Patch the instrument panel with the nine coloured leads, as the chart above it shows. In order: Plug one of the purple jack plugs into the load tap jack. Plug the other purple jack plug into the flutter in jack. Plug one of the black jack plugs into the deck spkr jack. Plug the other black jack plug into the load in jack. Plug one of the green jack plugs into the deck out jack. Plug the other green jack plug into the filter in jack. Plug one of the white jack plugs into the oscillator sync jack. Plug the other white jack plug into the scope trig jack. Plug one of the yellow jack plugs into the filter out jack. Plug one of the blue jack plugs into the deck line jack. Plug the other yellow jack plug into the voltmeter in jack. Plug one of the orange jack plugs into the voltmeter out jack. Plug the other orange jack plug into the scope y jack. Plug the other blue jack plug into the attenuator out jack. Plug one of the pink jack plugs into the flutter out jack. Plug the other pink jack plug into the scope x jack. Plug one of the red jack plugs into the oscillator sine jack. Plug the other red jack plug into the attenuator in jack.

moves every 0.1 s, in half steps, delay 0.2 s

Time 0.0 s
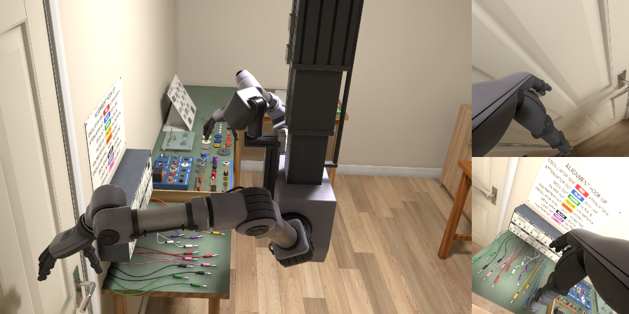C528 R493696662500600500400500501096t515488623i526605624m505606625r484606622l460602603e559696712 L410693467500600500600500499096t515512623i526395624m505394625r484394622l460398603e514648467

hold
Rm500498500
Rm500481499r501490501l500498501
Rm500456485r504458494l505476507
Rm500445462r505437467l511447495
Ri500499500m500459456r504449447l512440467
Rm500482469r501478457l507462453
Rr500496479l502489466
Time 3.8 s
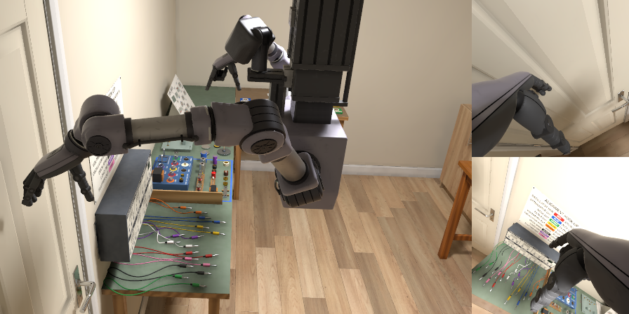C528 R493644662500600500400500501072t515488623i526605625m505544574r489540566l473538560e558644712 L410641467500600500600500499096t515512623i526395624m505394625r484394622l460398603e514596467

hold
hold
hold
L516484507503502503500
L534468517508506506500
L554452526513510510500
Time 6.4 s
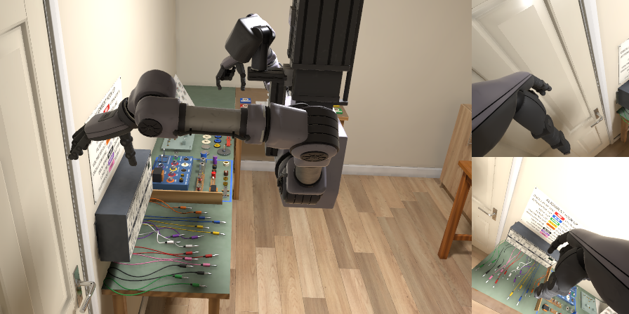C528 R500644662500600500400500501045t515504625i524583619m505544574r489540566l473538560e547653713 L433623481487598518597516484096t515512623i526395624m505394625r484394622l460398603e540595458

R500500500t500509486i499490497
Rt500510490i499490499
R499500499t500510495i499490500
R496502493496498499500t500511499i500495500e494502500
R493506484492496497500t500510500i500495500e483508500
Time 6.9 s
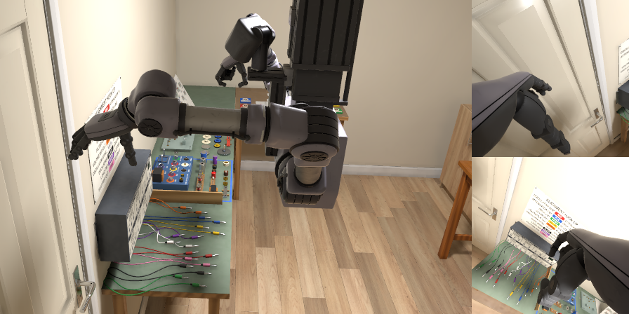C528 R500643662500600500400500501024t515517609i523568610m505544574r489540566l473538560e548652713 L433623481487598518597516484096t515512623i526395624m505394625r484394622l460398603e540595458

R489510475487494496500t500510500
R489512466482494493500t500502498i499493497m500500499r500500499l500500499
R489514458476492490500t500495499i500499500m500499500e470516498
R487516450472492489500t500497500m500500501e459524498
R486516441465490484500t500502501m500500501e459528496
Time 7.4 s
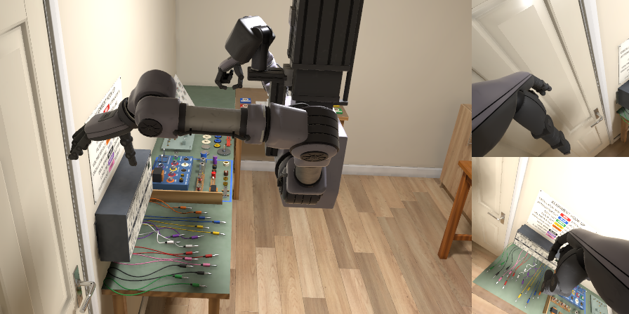C528 R498646656505599489400504497008t515529608i522559608m505544574r489540566l473538559e543655713 L433623481487598518597516484096t515512623i526395624m505394625r484394622l460398603e540595458

R490516434459490479500r500500501l500500501e462530496
R495512429455492474500t500503499i500498499e460538494
R499508425448492467500t500503500i500501500e460544491
R503502424442494462500t500502500i500501500e462550490
R504494425438496455500e463560486
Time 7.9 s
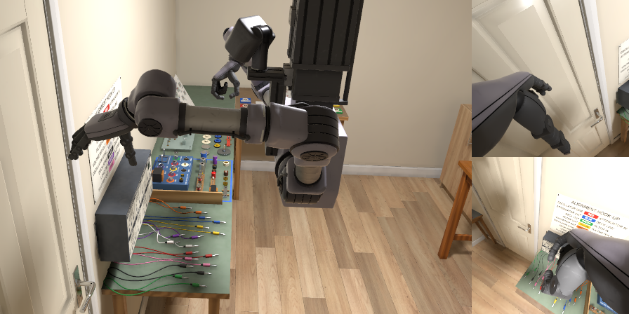C528 R497649637525586456403520484008t516529608i522560609m505544575r489540566l473538560e532664712 L433623481487598518597516484096t515512623i526395624m505394625r484394622l460398603e540595458

R506484429434498445500e465566482
R504472436431498433500e470578476
R499464448430498423500e477584472
R487456465428500414500e490590467
R472454483428500405500e502594465
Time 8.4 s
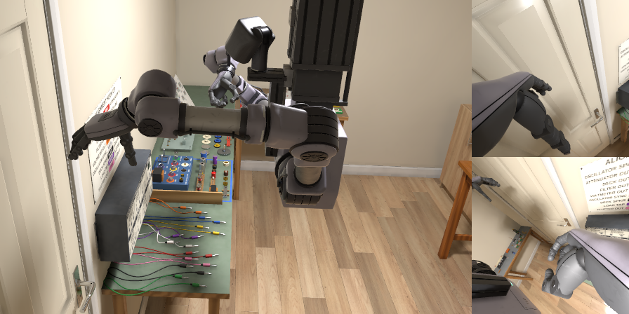C528 R500643618557527422422549461007t516531609i522562609m505544575r489540566l473538560e524683706 L433623481487598518597516484096t515512623i526395624m505394625r484394622l460398603e540595458

R459464498434500402500e516594462
R450488507442500408500e535582465
R449514508454502419500
R448532507462506425500
R448544510465508428500
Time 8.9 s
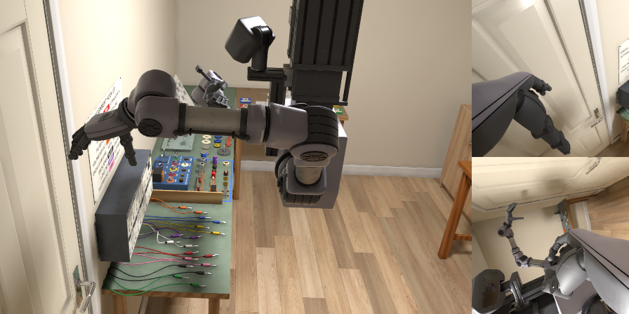C528 R490632616539436433473561426007t516531609i522562609m505544575r489540566l473538560e530705697 L433623481487598518597516484096t515512623i526395624m505394625r484394622l460398603e540595458

R445556515465508425500
R445570518463510421500
R448582521463510418500
R452598525465512416500
R459608527468512416500
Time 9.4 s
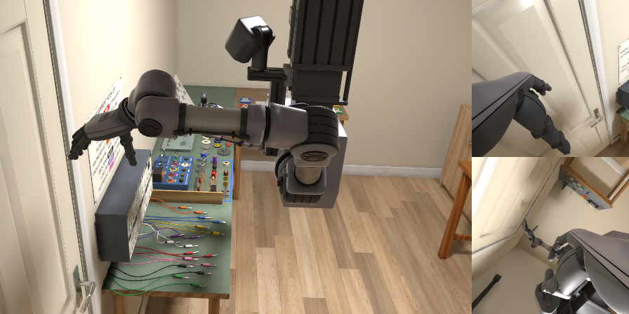C528 R473646621478411460504540409007t516531609i522562609m505544575r489540566l473538560e551717691 L433623481487598518597516484096t515512623i526395624m505394625r484394622l460398603e540595458

R470622527466512415500
R484636527466514412500
R494652528461514404500
R494650531454510399500
R491634531445506402500
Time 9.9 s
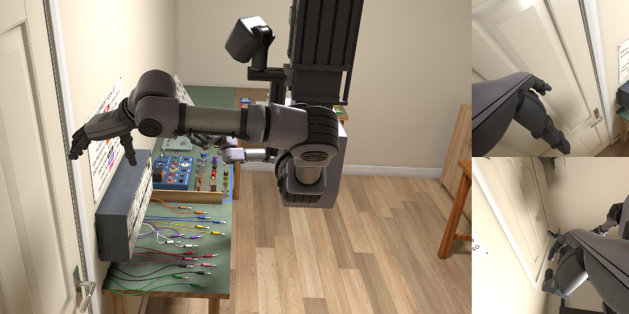C528 R463679629416447490510502401007t516531609i522562609m505544575r489540566l473538560e579718684 L433623481487598518597516484096t515512623i526395624m505394625r484394622l460398603e540595458

R493610527442506414500
R500602525439510419500
R508596523439516425500
R514592523441520429500
R520586520441522435500
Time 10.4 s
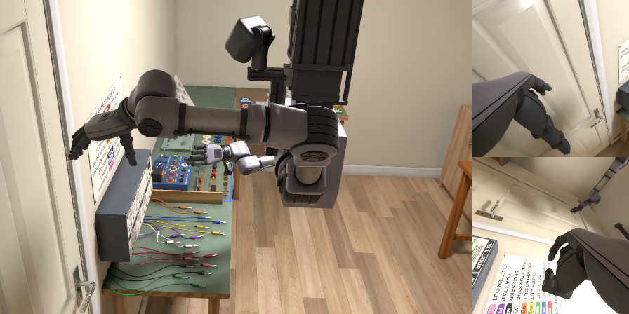C528 R462715637404526504484452414007t516531609i522562609m505544575r489540566l473538560e589715680 L433623481487598518597516484096t515512623i526395624m505394625r484394622l460398603e540595458

R525584520439526436500
R530578518441530440500
R531572517442534445500
R532566516445536448500
R532558516451536453500
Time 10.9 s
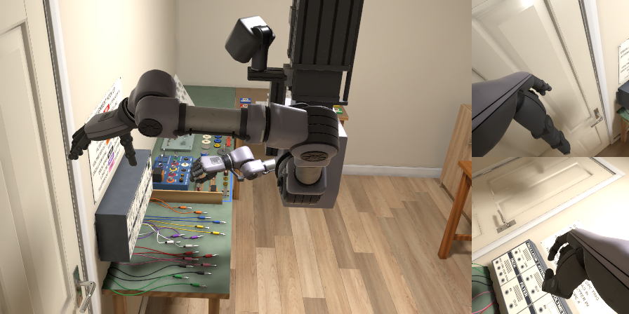C528 R469739642434575494434439455007t516531609i522562609m505544575r489540566l473538560e594714677 L433623481487598518597516484096t515512623i526395624m505394625r484394622l460398603e540595458

R534554517453536459500
R534550514456536462500
R532546513461536463500
R531542511465536467500
R531538511468536470500
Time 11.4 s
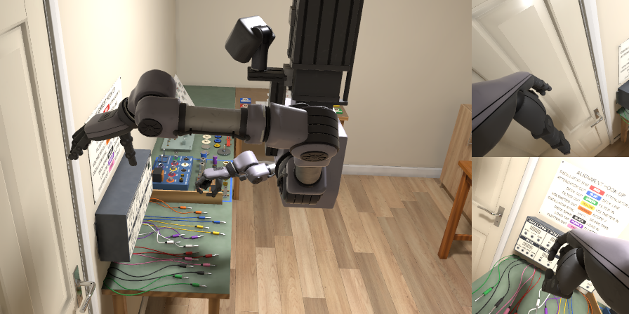C528 R479754645463589474407463505007t516531609i522562609m505544575r489540566l473538560e598712675 L433623481487598518597516484096t515512623i526395624m505394625r484394622l460398603e540595458

R530534513470534473500
R524528513475532477500
R524526510477530480500
R521522507483526483500
R520520509484522484500
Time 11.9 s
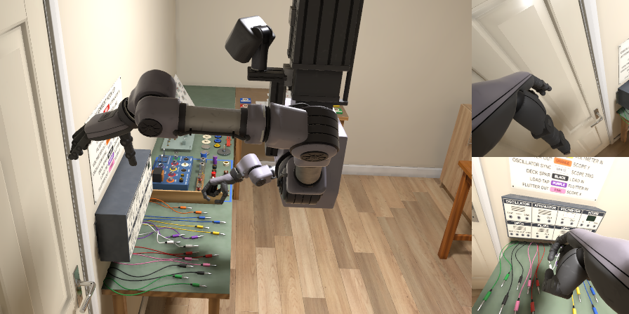C528 R487764648474587458409492541007t516531609i522562609m505544575r489540566l473538560e601711673 L433623481487598518597516484096t515512623i526395624m505394625r484394622l460398603e540595458

R516516507487518487500
R513512507490514490500
R508508503493512493500
R506506503496508496500
hold
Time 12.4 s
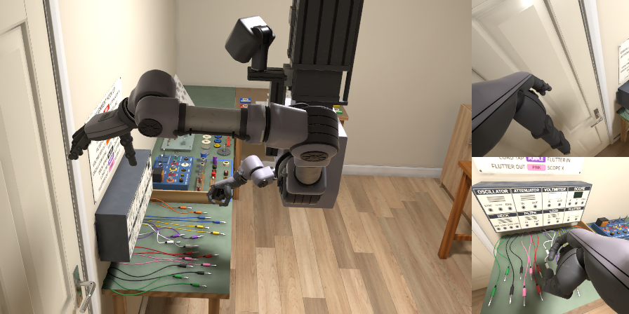C528 R491768649476585452418509556007t516531609i522562609m505544575r489540566l473538560e603710672 L433623481487598518597516484096t515512623i526395624m505394625r484394622l460398603e540595458

hold
R500500500
hold
hold
B500497502
B502488509
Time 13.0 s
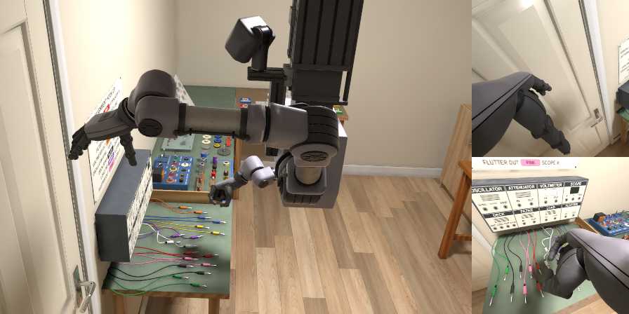C528 R492769650476584452419511558007t516531609i522562609m505544575r489540566l473538560e603710672 L433623481487598518597516484096t515512623i526395624m505394625r484394622l460398603e540595458

B505474519
R499498504 B507459529
B509449537
B511442542
B512439544
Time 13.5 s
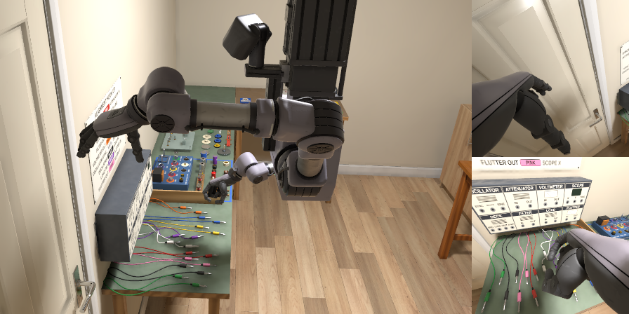C528 R483769659480584450415511552007t516531609i522562609m505544575r489540566l473538560e592710690 L438623487486598517598516492096t515512623i526395624m505394625r484394622l460398603e547596472

B511441543
B509448538
B508458531
B506470522
B503484512
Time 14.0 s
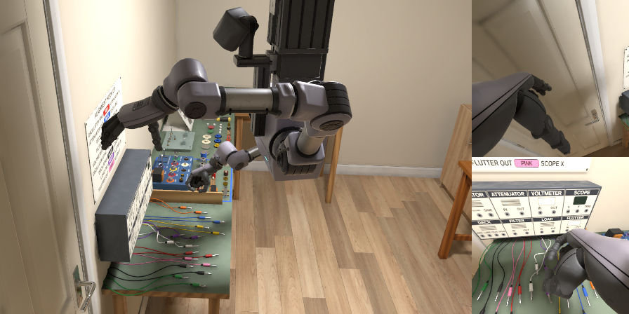C528 R465768677488584448408511539007t516531609i522562609m505544575r489540566l473538560e568710723 L445623499483597515599516506096t515512623i526395624m505394625r484394622l460398603e555596500

hold
hold
hold
hold
hold
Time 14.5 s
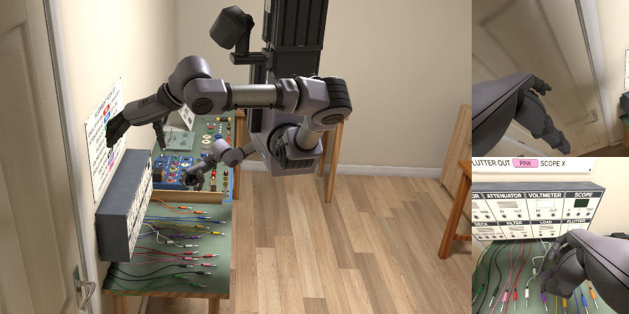C528 R462769678489584447408511537007t516531609i522562609m505544575r489540566l473538560e565710727 L446623500483598514598516508096t515512623i526395624m505394625r484394622l460398603e556595504

hold
E509498
E529495
E548492
E551491
hold
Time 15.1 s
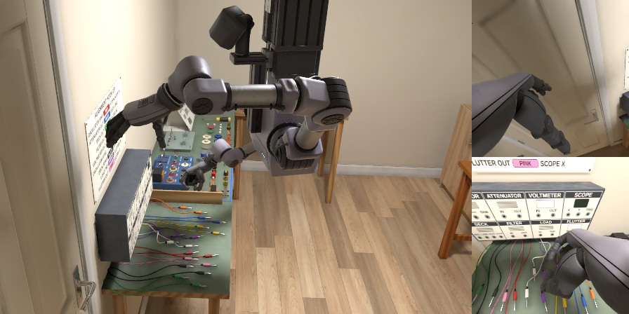C528 R462768678489584447408511537007t516531609i522562609m505544575r489540566l473538560e565710727 L446623501483598514598516508096t515512623i526395624m505394625r484394622l460398603e556595504

hold
hold
hold
hold
hold
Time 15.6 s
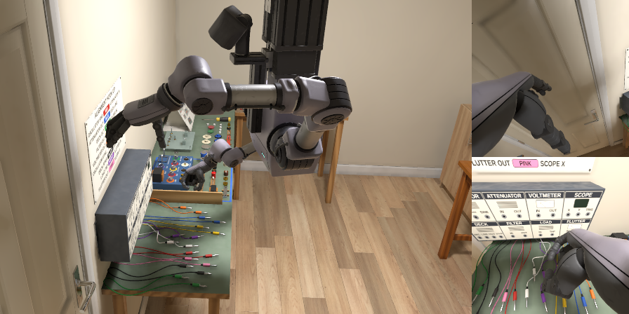C528 R462768678489584447408511537007t516531609i522562609m505544575r489540566l473538560e565710727 L446623501483598514598516508096t515512623i526395624m505394625r484394622l460398603e556595504

hold
R495528497
R492556494502494499500
R490568489508476499500
R489560491515458499500
R488554496519446500500
R490548495520440502500
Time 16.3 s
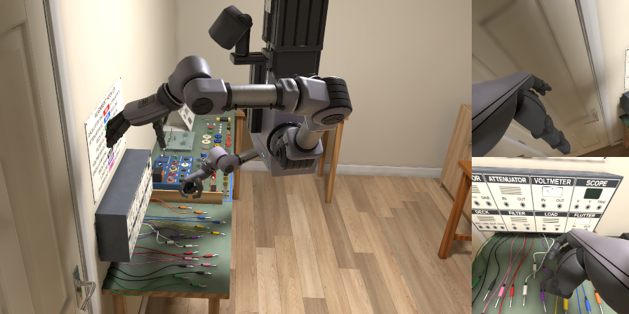C528 R461781677497587451403510522007t516531609i522562609m505544575r489540566l473538560e563719719 L446623501483598514598516508096t515512623i526395624m505394625r484394622l460398603e556595504

R492542496516438505500
R494540496517436507500
R494538496513436508500
R494538494511436509500
R492538496510436511500
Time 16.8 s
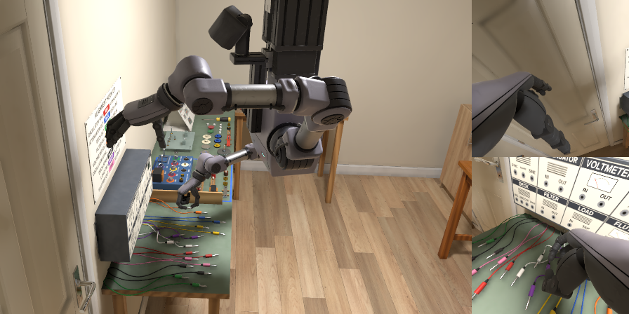C528 R459793676516594469405505468007t516531609i522562609m505544575r489540566l473538560e550724721 L446623501483598514598516508096t515512623i526395624m505394625r484394622l460398603e556595504

R494538496507438515500
R496540495504436518500
R496542495502438518500
R496548495500438519500
R494552496498442520500
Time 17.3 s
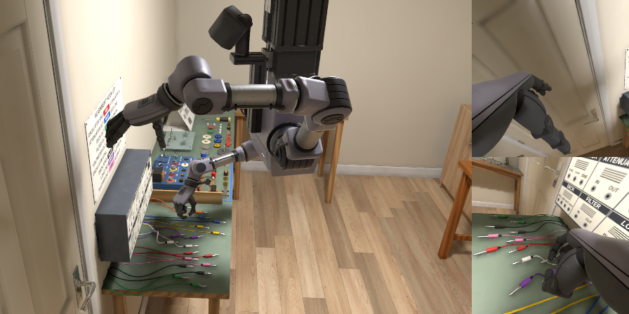C528 R458804675516597484438497422007t516531609i522562609m505544575r489540566l473538560e538730718 L446623501483598514598516508096t515512623i526395624m505394625r484394622l460398603e556595504

R484566501497456516500
R467576503497472511500
R438560504
R417532509501496502500
R413514512
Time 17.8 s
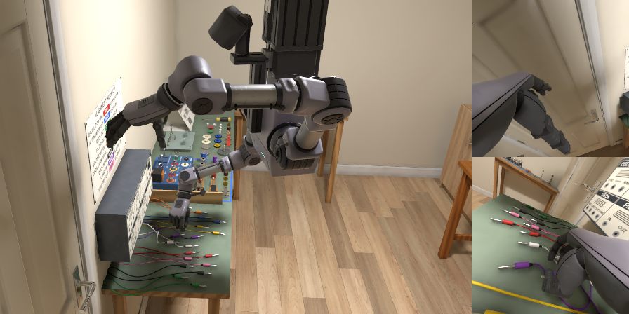C528 R451821675509599486468489406007t516531609i522562609m505544575r489540566l473538560e522737707 L446623501483598514598516508096t515512623i526395624m505394625r484394622l460398603e556595504

R427504510
R461502504
hold
hold
hold
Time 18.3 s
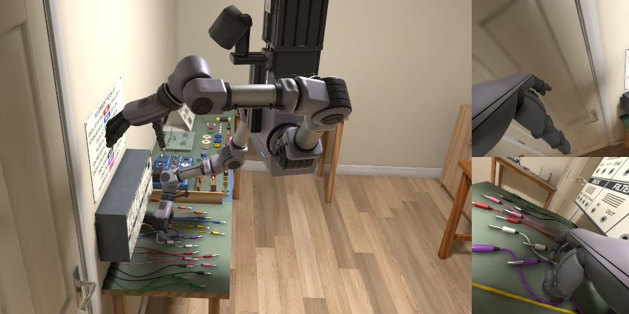C528 R436822677509599486469490406007t516531609i522562609m505544575r489540566l473538560e505738701 L446623501483598514598516508096t515512623i526395624m505394625r484394622l460398603e556595504

hold
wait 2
R501500497
R502502493
R503504491500498500500
R505506490
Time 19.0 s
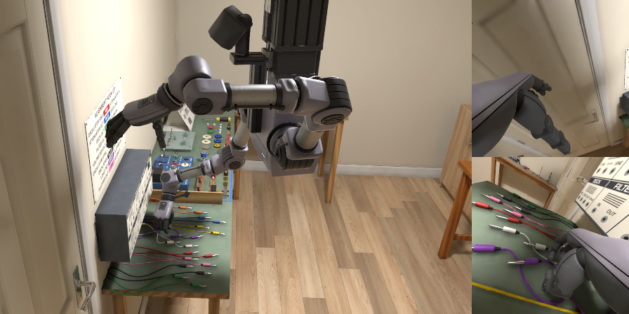C528 R436823676509599486469490406007t516531609i522562609m505544575r489540566l473538560e506738701 L446623501483598514598516508096t515512623i526395624m505394625r484394622l460398603e556595504

R504504492502498499500
R506504492502498499500
R503506491500498500500
R503508491500498500500
R503508491500498500500
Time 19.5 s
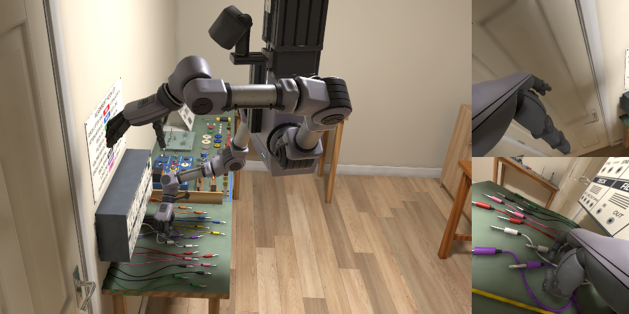C528 R437824674510599487470490405007t516531609i522562609m505544575r489540566l473538560e506739699 L446623501483598514598516508096t515512623i526395624m505394625r484394622l460398603e556595504

R504508492500498500500
R504508492500498500500
R502508493
R502508493500498500500
R501510496
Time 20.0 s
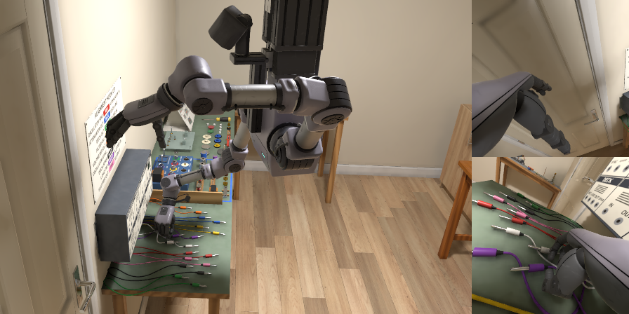C528 R438826672510599487472490405007t516531609i522562609m505544575r489540566l473538560e506739697 L446623501483598514598516508096t515512623i526395624m505394625r484394622l460398603e556595504

R499510498
R500512500
R500512500
R502512499
R501498497
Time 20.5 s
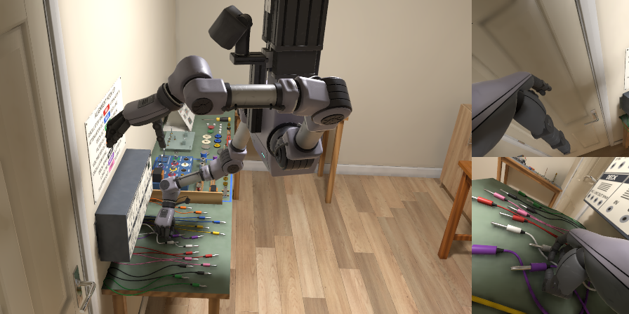C528 R438829671510599487473490404006t516531608i522562609m505544575r489540566l473538560e504739695 L446623501483598514598516508096t515512623i526395624m505394625r484394622l460398603e556595504

Ri500500501
hold
hold
hold
hold
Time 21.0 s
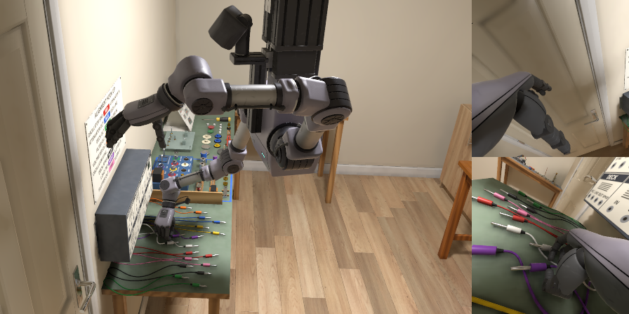C528 R438828671510599487473490404007t516531609i522562610m505544575r489540566l473538560e504740695 L446623501483598514598516508096t515512623i526395624m505394625r484394622l460398603e556595504

R503502501500502500500t500503500i500496500
Rt500505500i500495500
R503502501500504500500i500495500
R503504501t500504500i500495500
R503504503500504500500i500495500
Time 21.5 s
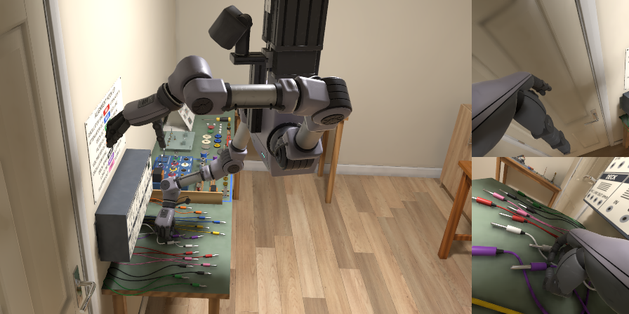C528 R438828671510599487471490405001t516535609i522558610m505544575r489540566l473538560e505740695 L446623501483598514598516508096t515512623i526395624m505394625r484394622l460398603e556595504

Rt500503500i500499500
R503504503502504499500t500503500i500501500
R505500503t500504500
R517484501t500504500
R535466497t500505499
